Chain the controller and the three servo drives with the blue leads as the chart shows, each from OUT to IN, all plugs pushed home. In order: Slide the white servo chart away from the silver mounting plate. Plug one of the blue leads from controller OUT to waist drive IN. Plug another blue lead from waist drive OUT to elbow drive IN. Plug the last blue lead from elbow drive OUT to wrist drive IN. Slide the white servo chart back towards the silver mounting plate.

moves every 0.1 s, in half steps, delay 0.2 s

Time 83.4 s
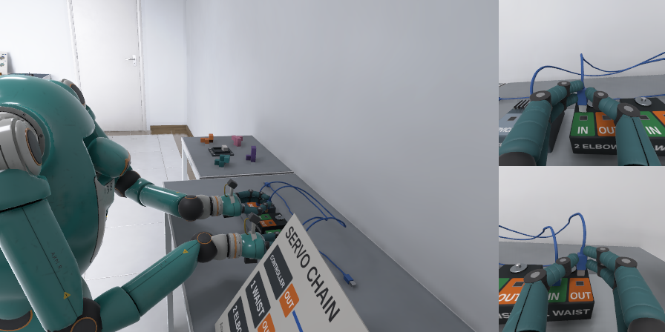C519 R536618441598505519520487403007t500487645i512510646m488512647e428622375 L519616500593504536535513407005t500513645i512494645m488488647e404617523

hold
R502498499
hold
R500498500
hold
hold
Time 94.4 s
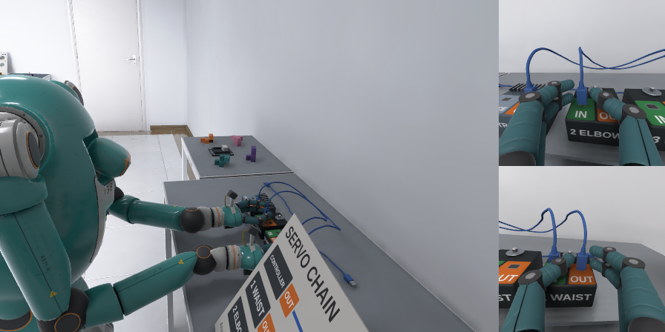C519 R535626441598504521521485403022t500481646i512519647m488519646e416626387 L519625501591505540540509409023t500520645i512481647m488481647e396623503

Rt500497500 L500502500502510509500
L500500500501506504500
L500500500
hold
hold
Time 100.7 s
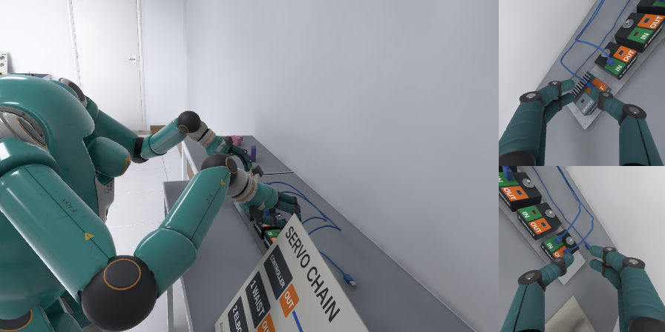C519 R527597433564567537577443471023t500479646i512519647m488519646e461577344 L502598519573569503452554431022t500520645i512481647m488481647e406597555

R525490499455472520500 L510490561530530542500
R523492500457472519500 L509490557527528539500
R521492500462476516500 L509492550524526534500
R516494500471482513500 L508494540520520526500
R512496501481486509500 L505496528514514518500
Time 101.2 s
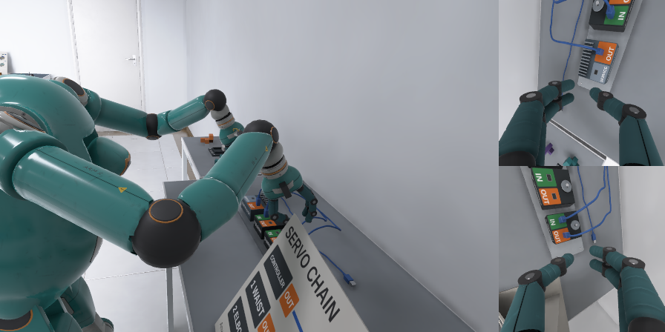C519 R534595432542589519588455513023t500479646i512519647m488519646e474561356 L503595535545589508419544462022t500520645i512481647m488481647e417577562

R506498500488492505500 L502498515507508510500
hold
hold
hold
hold
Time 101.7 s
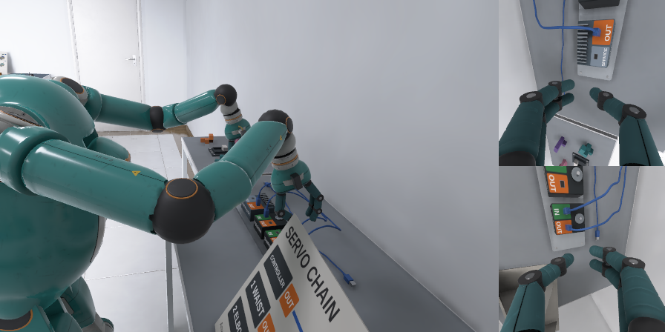C519 R536594432536593511589463526023t500479646i512519647m488519646e478557363 L504594540535593512411537473022t500520645i512481647m488481647e421570562

hold
R502500499 L501502498
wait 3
B501501500
B504505500
B508511500
B513517500
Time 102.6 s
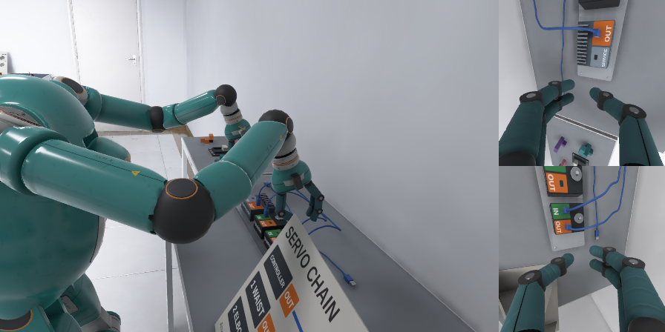C519 R536594432536593511589462526023t500479646i512519647m488519646e478557363 L504595540535593512411537473022t500520645i512481647m488481647e421570562

L503504505 B517522501
B521526501
B524530501
B526533500
B527535500
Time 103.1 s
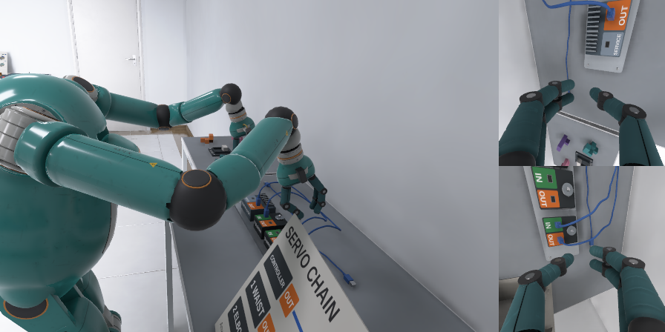C519 R541594443536593511589462526023t500479646i512519647m488519646e482557375 L509595551535593512411537473022t500520645i512481647m488481647e426570573

B529536501
B529536501
B528536501
B527534500
B525532500
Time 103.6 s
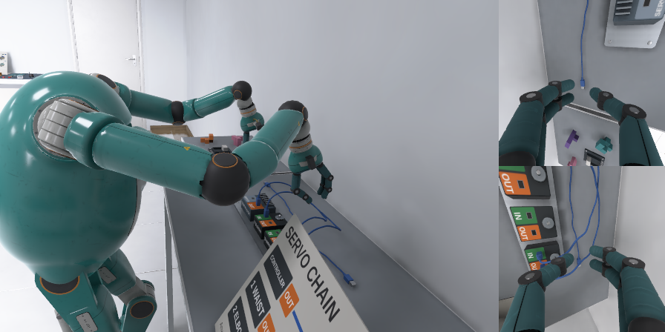C519 R550594466536593511589462526023t500479646i512519647m488519646e492557397 L518595574535593512411537473022t500520645i512481647m488481647e435570595

B523529501
B520525501
B516519500
B511514500
R499500496 B507509500
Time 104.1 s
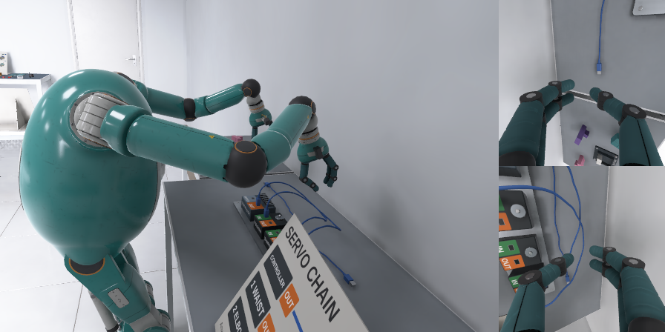C519 R558594486536593511589463527023t500479646i512519647m488519646e500557417 L526595594535593512411537473022t500520645i512481647m488481647e442570615

hold
hold
hold
hold
hold
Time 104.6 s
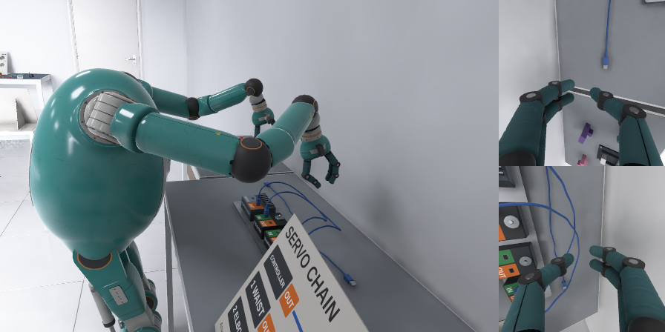C519 R560594491536593511589463526023t500479646i512519647m488519646e502557422 L528595599535593512411537473022t500520645i512481647m488481647e445570620

hold
R503500488 L501504498
R508500471499500502500 L499508496499502502500
R515502448 L499518496499502504500
R520504431499500504500 L500528494498502506500
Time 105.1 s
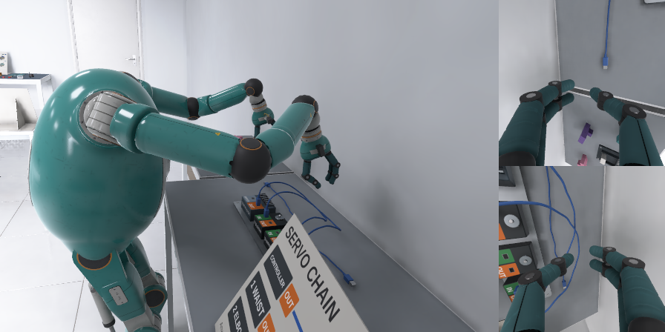C519 R560594490536593511589462527023t500479646i512519647m488519646e502557421 L528595598535593512411537473022t500520645i512481647m488481647e445570620

R526506410496500505500 L500536492498504508500
R530504396496500505500 L499540489497504510500
R532506390496500505500 L499544489497504510500
R531508392496502505500 L499544489498504508500
R529512398496502505500 L500542492498504508500
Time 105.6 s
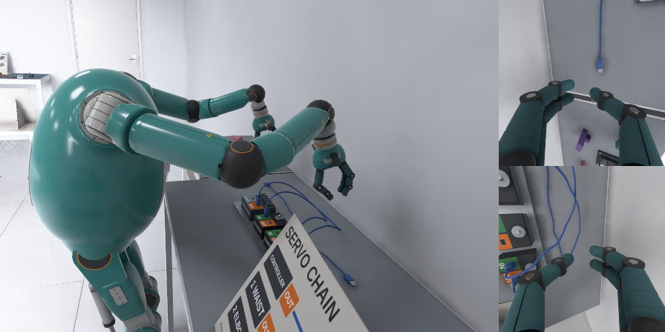C519 R566595470532594509590466527023t500479646i512519647m488519646e497555411 L527603596530595509408531475022t500520645i512481647m488481647e445573618

R527520408496500507500 L500542492497504510500
R519538428495500509500 L499542489497504510500
R511558449495500509500 L499542489498504508500
R500582473493502510500 L501544490498504508500
R495596490492502512500e506530516 L500542492497502510500
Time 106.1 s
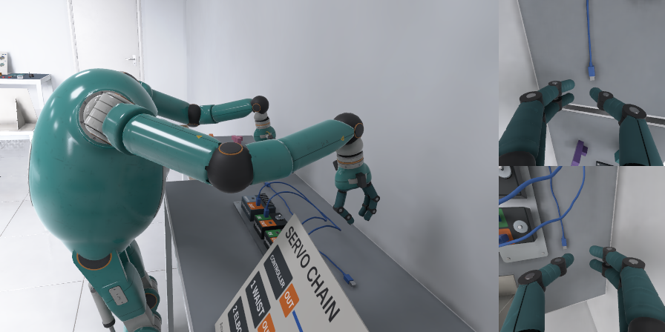C519 R573600444526596506592473528023t500479646i512519647m488519646e493555404 L527614594522597506405523477022t500520645i512481647m488481647e446577615

R491596502492500512500e507530521 L500538492498502508500
R493582504495500509500e506530523 L500532494498504506500
R493558502496502507500 L499520496499502504500
R495538503 L499514496499502504500
R496522501 L499510498
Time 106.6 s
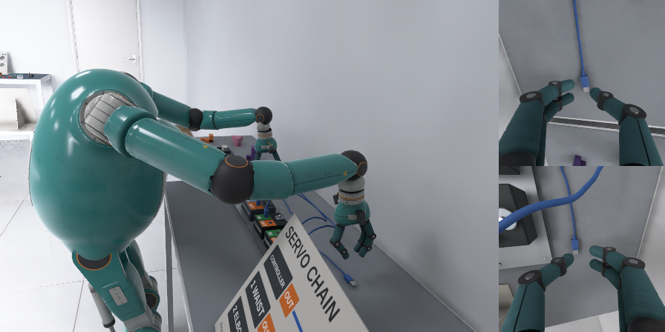C519 R571623441516599501595484528023t500479646i512519647m488519646e495562408 L527625591515599503403516480022t500520645i512481647m488481647e448580611

hold
hold
hold
hold
hold
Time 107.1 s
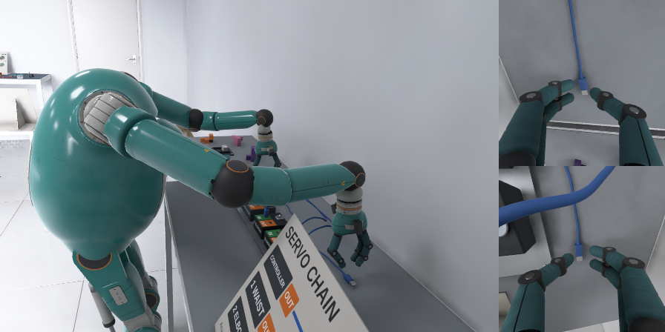C519 R570629441514599499595486528023t500479646i512519647m488519646e495565409 L527627591514599503403514481022t500520645i512481647m488481647e448580610

hold
hold
hold
R500498500
L500498500
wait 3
R501508498500500506500 L500506500499494502500
R501516498499500510500 L502512501498486506500
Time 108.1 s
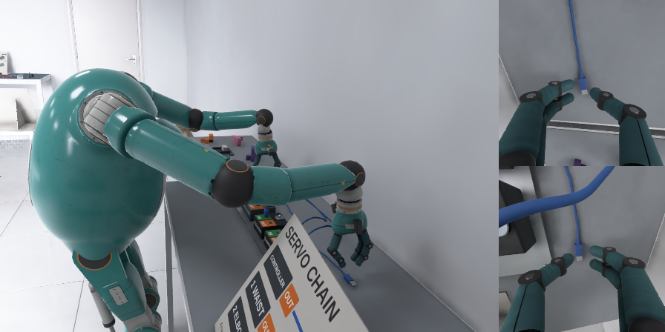C519 R570628441514599499595486528023t500479646i512519647m488519646e495565409 L527627591514599503403514481022t500520645i512481647m488481647e448580610

R502526499500500515500 L506518500497476512500
R504532499501502517500 L508524500496470513500
R504532499502502515500 L508528500496472513500
R502528499499500510500 L506530502497476512500
R502522501 L504526501498486506500
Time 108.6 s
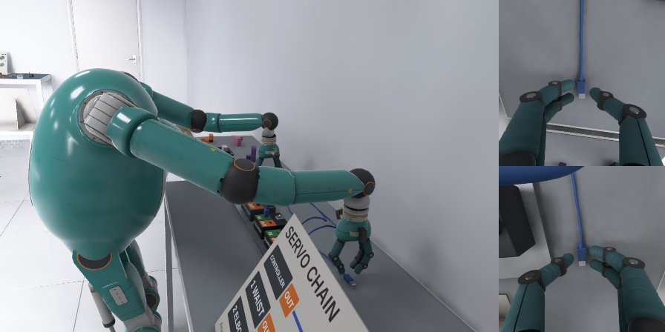C519 R571634440503600500596497527023t500479646i512519647m488519646e498566417 L528631591505600502407505463022t500520645i512481647m488481647e452580606

R500520500 L502524501499494502500
R500514500 L500518500
R501508498 L501512498
R501504498
hold
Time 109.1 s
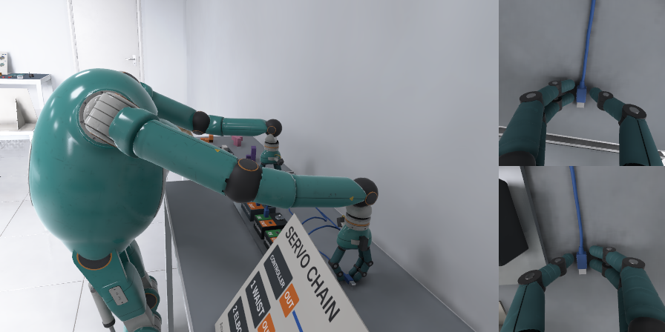C519 R571639440500600500596500527023t500479646i512519647m488519646e500568422 L528637591500600500411500455022t500520645i512481647m488481647e454581601

hold
Rt500501500
Li500499500
R500504500500500500500
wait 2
Rt500505500i500495500m500495500 L500500500t500495500i500505500m500506500
hold
Rt500505500i500495500 Li500505500m500506500
Rt500506499i500495500m500495500 Lt500495500i500505500m500506500
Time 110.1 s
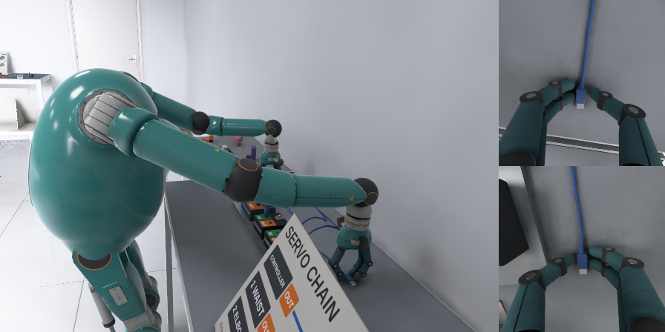C519 R570639440499600500596501527019t500481646i512517647m488517647e500568423 L528638591500600500411500455018t500518645i512483647m488483647e454581601

Rt500507499i500495500m500495500 Lt500501500i500505500m500501499
Rt500507499i500495500m500495500 Lt500501500i500505500m500501499
Rt500502499i500498500m500499500 Li500506500
Rt500509497i500495498m500495498 Lt500496499i500502499m500503499
Rt500516493i500490495m500490495 Lt500488496i500507497m500509497
